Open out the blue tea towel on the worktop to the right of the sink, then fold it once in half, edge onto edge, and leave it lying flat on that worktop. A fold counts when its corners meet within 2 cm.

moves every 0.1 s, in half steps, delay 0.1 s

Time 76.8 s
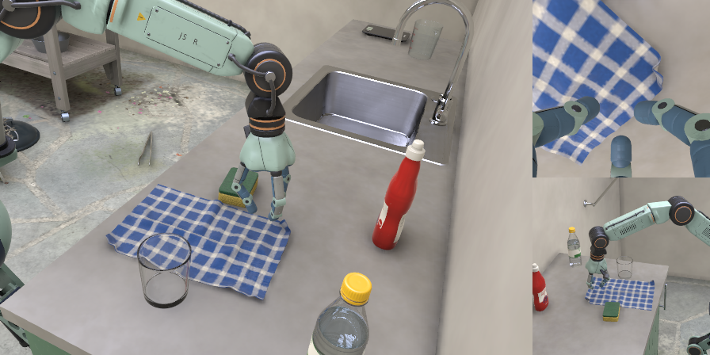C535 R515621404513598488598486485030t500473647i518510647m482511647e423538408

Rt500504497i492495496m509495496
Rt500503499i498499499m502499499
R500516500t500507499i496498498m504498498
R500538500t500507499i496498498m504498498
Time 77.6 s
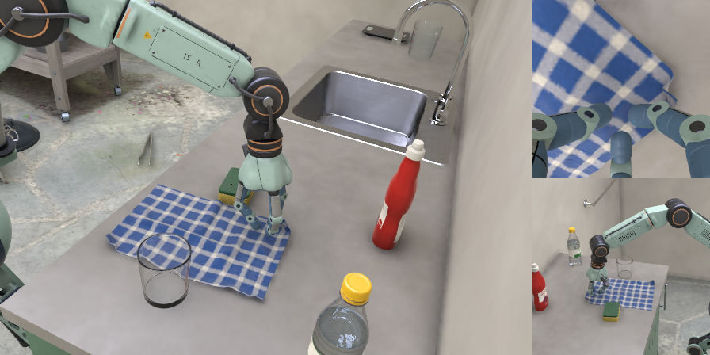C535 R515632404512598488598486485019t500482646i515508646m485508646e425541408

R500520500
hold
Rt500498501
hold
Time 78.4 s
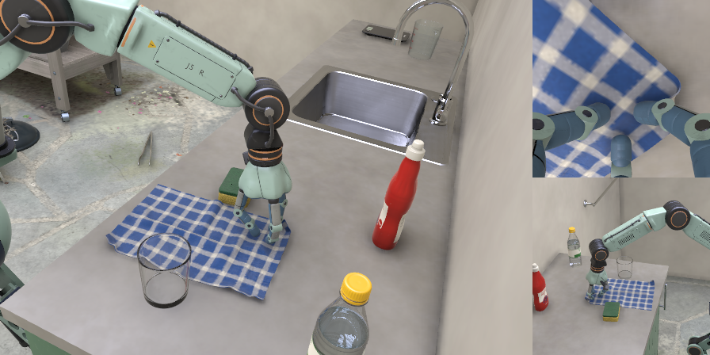C535 R516635404511599488598487485028t500479646i519511647m480511647e427543408

Rt500487502
hold
R500506500
Rt500496501i498499499m502499499
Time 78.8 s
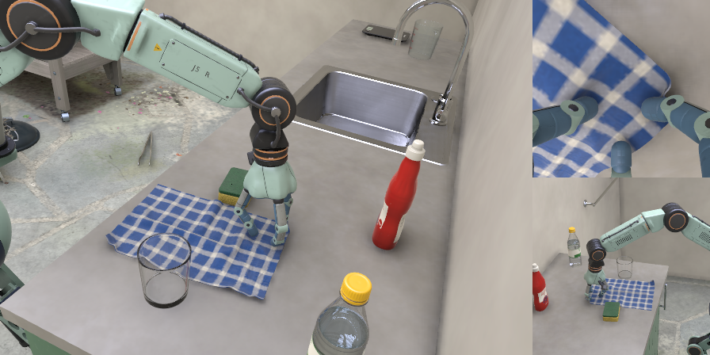C535 R517635403510599487598488485041t500470646i524514647m476514647e429545408

Rt500501500i494496498m506497498
R504506498498500501500i496497498m504498498
R513504499499502503500t500498501i503501500m497501500
R514504498t500494501i510506501m490505501
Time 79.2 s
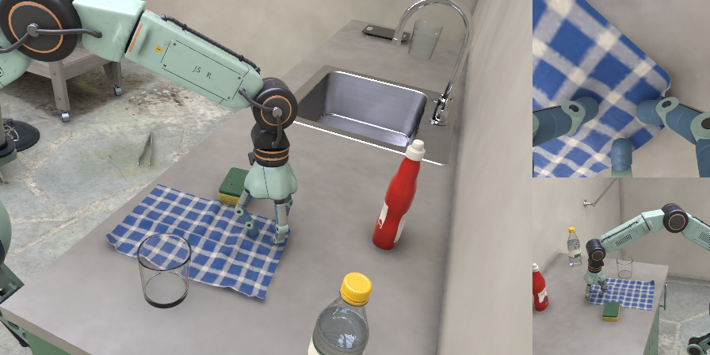C535 R518635403509599487598489485034t500471646i520511645m480512645e429546408

Rt500493501i511507502m489506502
R502504499t500493501i508505501
Rt500493501
hold
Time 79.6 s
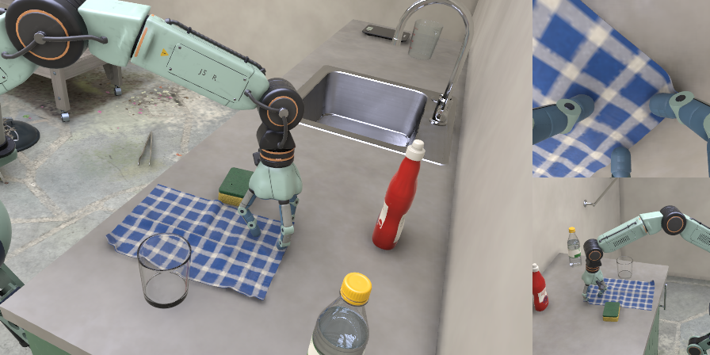C535 R520635403509599487598489484053t500466646i530518647m469517647e431548408

Rt500494501
R502504499t500488501i506503500m494504500
R508504499t500483501i508505500m492505500
R514504498498500501500t500483501
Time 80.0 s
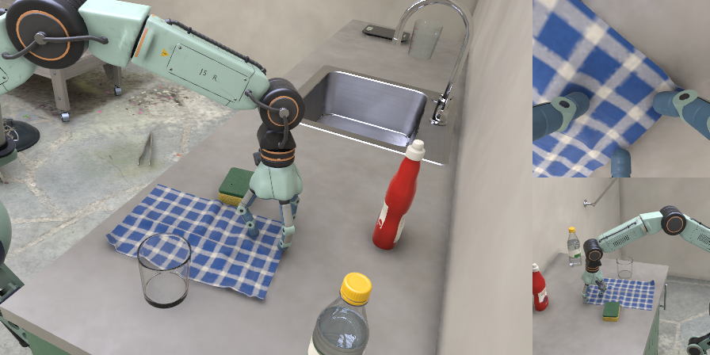C535 R520635403509599487598489484062t500461646i534519647m466520647e431548408

R511504500t500487501
R504506500t500492500
Rt500497500i498499500m502499500
Rt500505500i493496499m507496499
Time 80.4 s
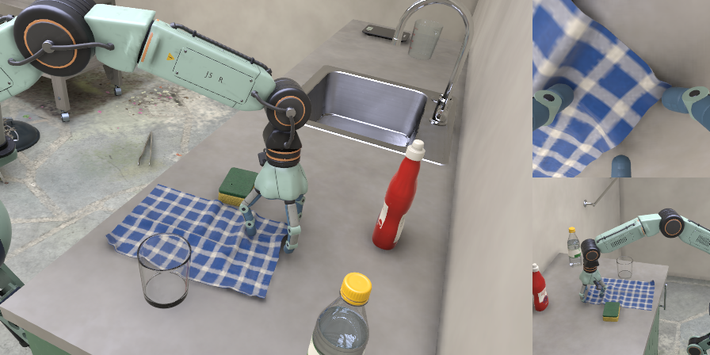C535 R522635403508599486598490484078t500449646i539523647m461523647e433551409

Rt500509500i490494498m510494498
hold
R511504500t500503500i500499500m500500499
R517504499t500494500i510506501m490506501
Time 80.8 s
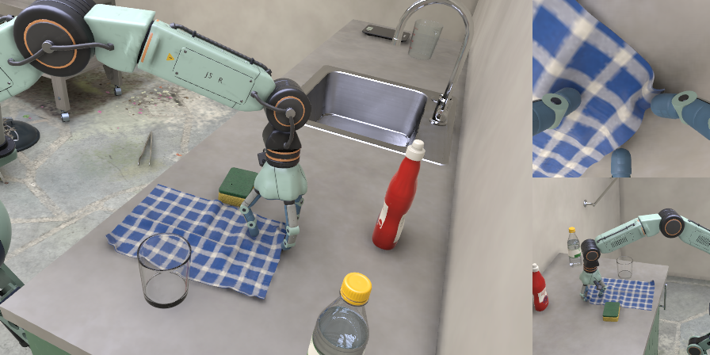C535 R522635403508599486598490484060t500456646i530517645m470517645e433551409

R513504499500500500500t500490500i516509501m484509501
Rt500491501i514508501m486508501
R502502499t500492500
Rt500493501
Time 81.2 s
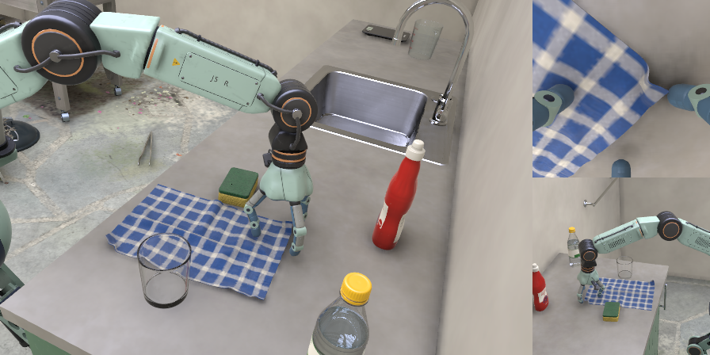C535 R524635402507599486598491484087t500449646i545526647m455526646e434554409

R500504500
Rt500496501
hold
hold
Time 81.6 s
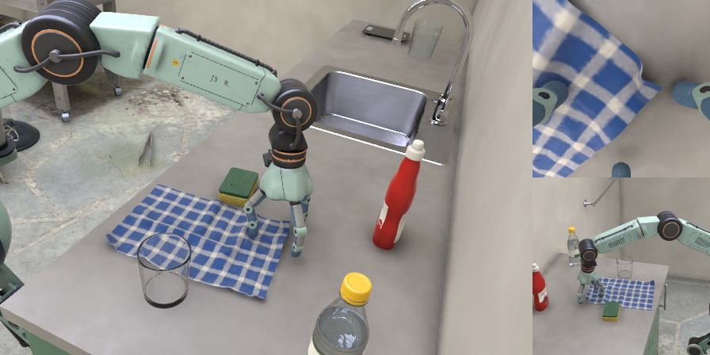C535 R524635402507599486598491484093t500444647i547527647m453527646e434554409

Rt500498500
R501492502t500509500i491495500m509495500
R501466502t500511500i490494500m511494500
R485440500502502499500t500511500i490494500m510494500
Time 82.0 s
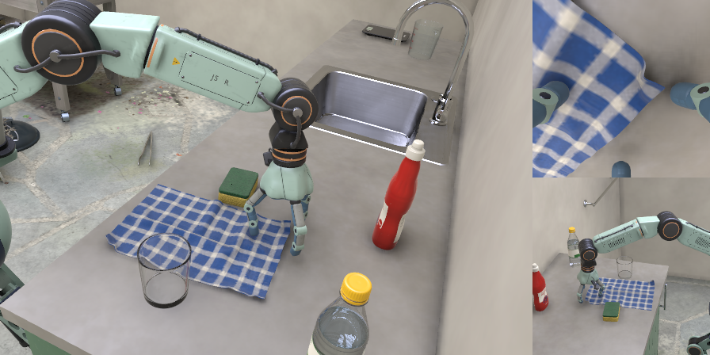C535 R524633402507599486598491484085t500448647i543525647m457525647e434554409

R454432500505504502500t500512500i489494500m510494500
R429438498508506503500t500512500i489494500m510494500
R414450498511508504500t500513500i489494500m510494500
R406460499512510508500t500513500i489494500m511494500
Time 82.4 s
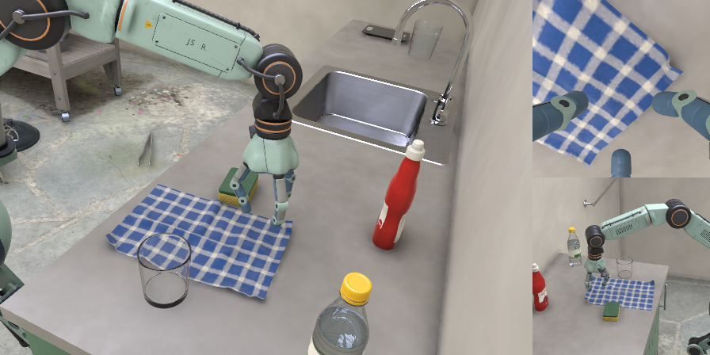C535 R513619402506599490598492480055t500463647i530517647m469518647e426542407

R402464501512510508500t500504499i498499499m502499499
R401472503511510506500t500506498i493496497m506496498
R397484509509510505500t500502500i498499500m501500500
R398498516504508505500t500505499i494497499m505497499
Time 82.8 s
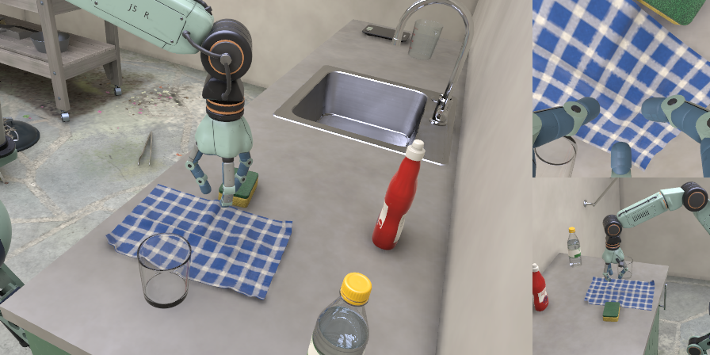C535 R491613403502600499596498473037t500473646i522513645m477513646e409526405

R400512521502506504500t500506498i493496498m507496498
R401518523501506502500t500502501i499499501m501499501
R401520523501508502500t500500501i500500501m500500501
R407518522501508502500t500503500i496498499m503498499
